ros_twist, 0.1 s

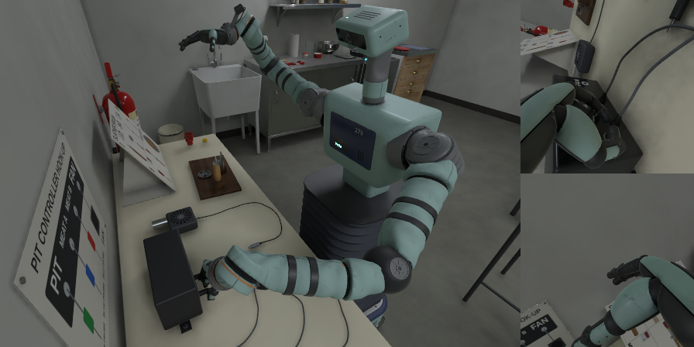R 465 -325 498, 68 65 -34, 70 -71 7, 81, tips 13 -10 103, 18 89 104, 3 90 105. L 645 143 42, 42 -1 -91, 4 100 0, 3, tips 17 -28 90, 16 -50 92, 5 -38 53. Base. Camera 696 530 625, -38 -74 -56, -89 46 0

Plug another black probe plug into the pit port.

right_twist: {linear: {x: -0.006, y: 0.003, z: 0.003}, angular: {x: 0.00, y: 0.00, z: 0.00}}
right_gripper: {position: 0.081}
right_thumb: {thumb_x: 0.000, thumb_y: 0.000, thumb_z: 0.000}
right_index: {index_x: 0.000, index_y: 0.000, index_z: 0.000}
right_middle: {middle_x: 0.000, middle_y: 0.000, middle_z: 0.000}
left_twist: {linear: {x: -0.144, y: -0.018, z: 0.058}, angular: {x: 0.00, y: 0.00, z: 0.00}}
left_gripper: {position: 0.012}
left_thumb: {thumb_x: -0.010, thumb_y: 0.019, thumb_z: 0.004}
left_index: {index_x: -0.005, index_y: -0.028, index_z: -0.001}
left_middle: {middle_x: 0.000, middle_y: 0.004, middle_z: 0.025}
cmd_vel: {linear: {x: 0.000, y: 0.000}, angular: {z: 0.00}}
